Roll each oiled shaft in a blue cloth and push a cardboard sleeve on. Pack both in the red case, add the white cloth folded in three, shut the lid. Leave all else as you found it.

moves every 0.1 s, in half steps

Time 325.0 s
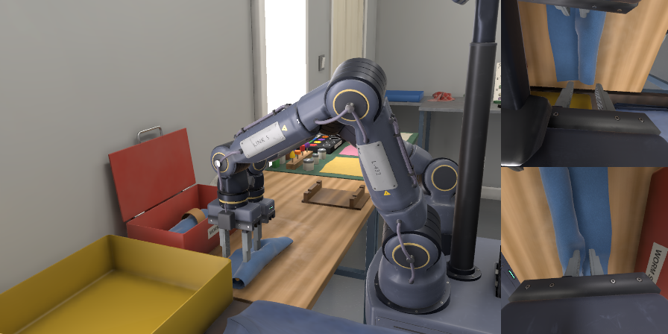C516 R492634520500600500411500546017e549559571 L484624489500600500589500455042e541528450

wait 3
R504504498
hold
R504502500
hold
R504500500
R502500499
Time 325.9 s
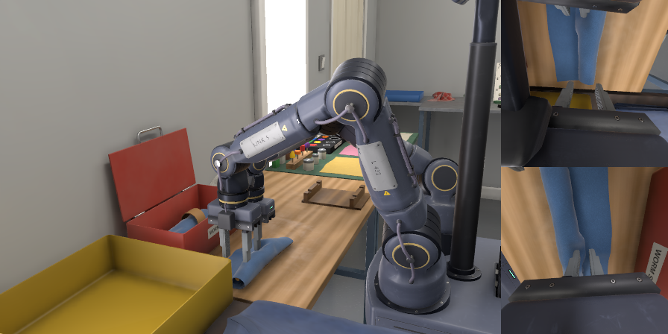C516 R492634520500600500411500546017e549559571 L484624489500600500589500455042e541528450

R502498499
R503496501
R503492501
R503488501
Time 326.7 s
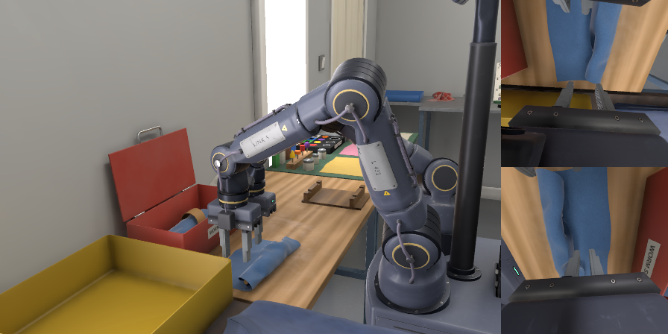C516 R493629520500600500411500546017e551557571 L484624489500600500589500455042e541528450

R523490488
R533496485
R533498485
R529498487
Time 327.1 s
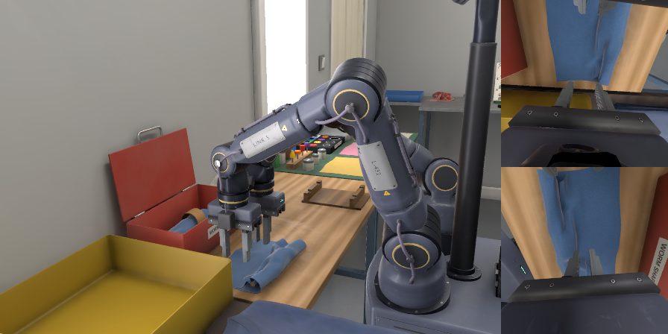C516 R499628517500600500411500546017e553554571 L484624489500600500589500455042e541528450

R524498490
R517498493
R510498497
hold
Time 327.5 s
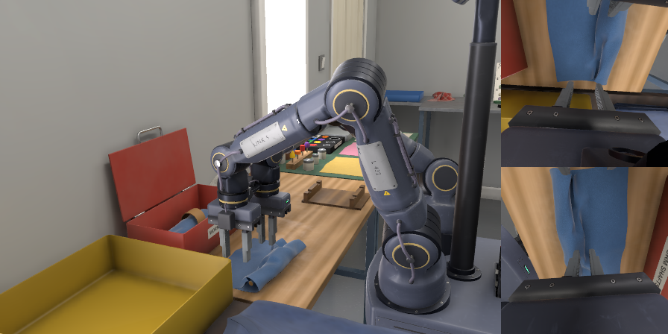C516 R502628515500600500411500546017e554553571 L484624489500600500589500455042e541528450

hold
hold
hold
hold
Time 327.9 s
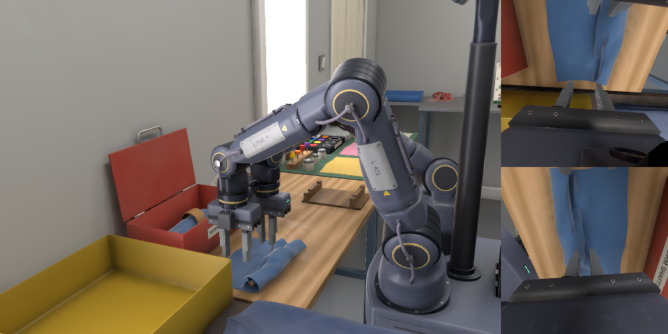C516 R502628515500600500411500546017e554553571 L484624489500600500589500455042e541528450

hold
R506500499 L504500500498500501497
R512500496 L509500500
R519500490e502500504 L514502497
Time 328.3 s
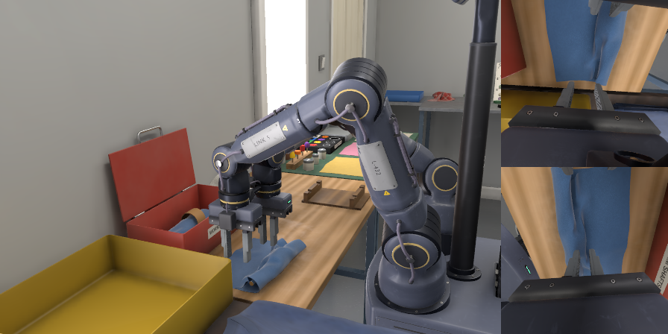C516 R503629515500600500411500546017e554552571 L484625488500600499589500455039e541528450

R527500486500500500503 L519504497501500502489
R531500486 L519504497
R531500486500500500504 L519504497500500500493
R531502486 L521506496
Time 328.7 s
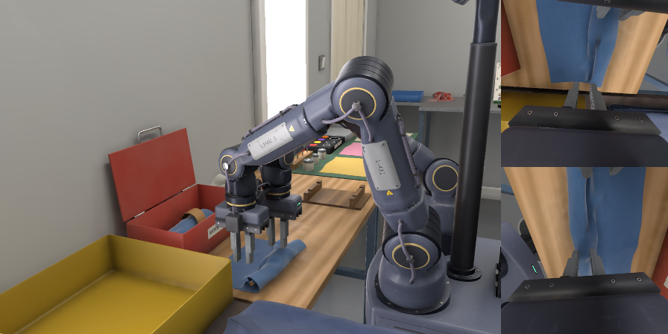C516 R509629512500600500411500546021e555551571 L488626488500600500589500455021e543527449

R529502487 L521506498500500500493
R526502489 L521504498
R519504493 L519504497
R511508494 L516504496
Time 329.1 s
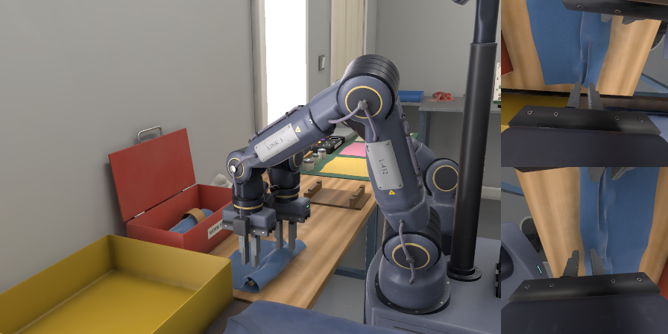C516 R513630509500600500411500546021e556549571 L492627487500600500589500455014e545527448

R506510499 L511502499
R504512500 L506500499
R503510501 L503498501500500500497
R503508501 L503498501
